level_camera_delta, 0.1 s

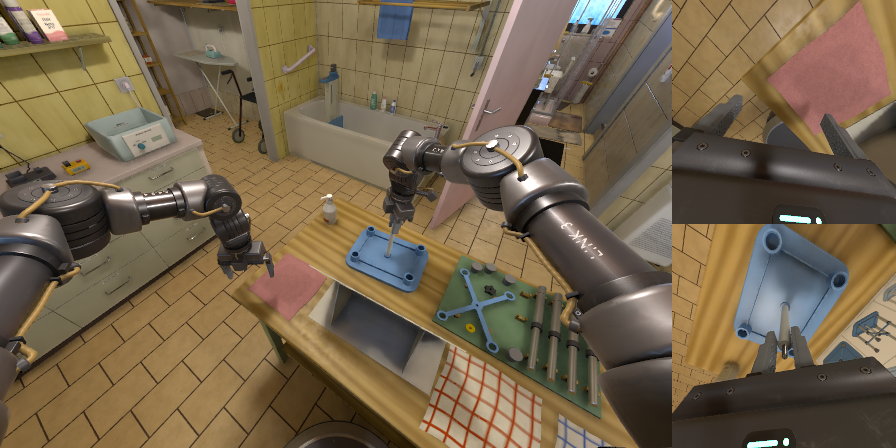R 185 569 558, 0 100 1, 16 1 -99, 21. L -251 625 420, 0 100 0, 100 0 5, 110. Base. Camera 734, 0 71 71, 100 0 0

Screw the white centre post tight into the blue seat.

R500502499500462499500 L500502499500500500500 B500500500
